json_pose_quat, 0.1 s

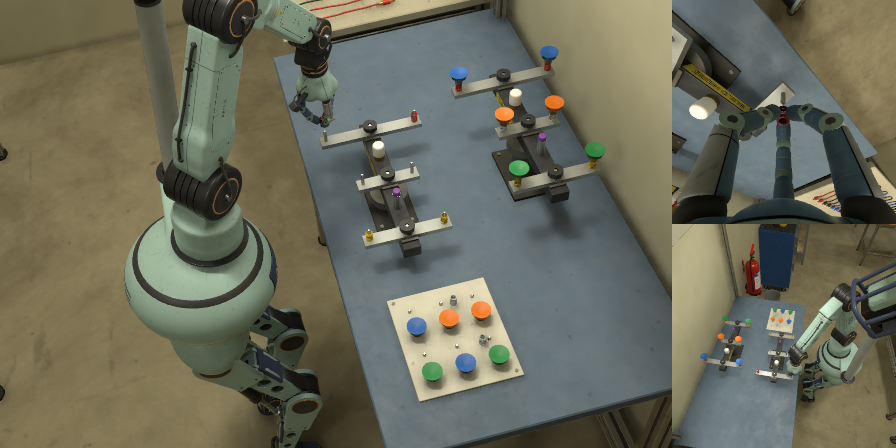R 264 249 172, 0 0 -100, -27 96 0, 10, tips 0 -13 146, 10 6 146, -13 6 146. Base. Camera 95 -1209 1597, 7 62 -78, 97 -23 -9
{"arm": {"position": [0.264, 0.249, 0.172], "rotation": [0.000, 0.138, -0.990, 0.002], "gripper": 0.010, "thumb": [0.000, -0.013, 0.146], "index": [0.010, 0.006, 0.146], "middle": [-0.013, 0.006, 0.146]}, "base": [0.000, 0.000, 0.000]}

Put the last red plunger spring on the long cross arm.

{"arm": {"position": [0.263, 0.249, 0.168], "rotation": [0.000, 0.137, -0.991, -0.002], "gripper": 0.000, "thumb": [0.000, -0.005, 0.142], "index": [-0.003, 0.001, 0.139], "middle": [0.000, 0.000, 0.139]}}
